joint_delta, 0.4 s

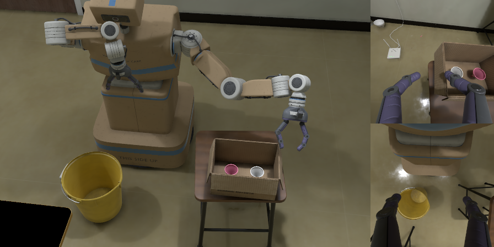R joints 151 -10 -84 97 -80 44 113, 295 14 630, -13 0 -99, 0 100 0, 126, tips 0 -74 146, 0 74 147. L joints 93 39 53 58 2 -106 33, 534 709 626, 69 -5 -73, 6 -99 12, 50, tips 0 34 146, 0 -33 146. Torso joints 39. Camera 1588 499 1872, -67 -12 -74, -14 99 -3

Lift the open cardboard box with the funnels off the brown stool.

R500500500500500499501500 L535492400480508448549501t500501501i500499501
